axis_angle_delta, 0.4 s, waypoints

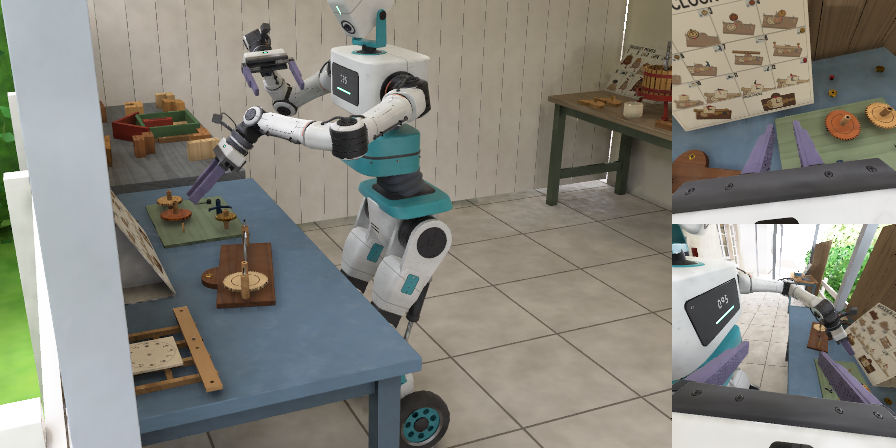R 305 -124 335, -1 91 -41, 100 -1 -5, 128. L 629 146 126, 70 -4 -71, -6 -100 0, 34. Base. Camera 962 2072 784, -33 -87 -36, -93 36 -1

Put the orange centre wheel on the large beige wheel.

right position: 0.0 0.0 0.0
left position: 1.9 -14.8 -3.2; rotation: 0.01 -0.05 -1.00 6.0
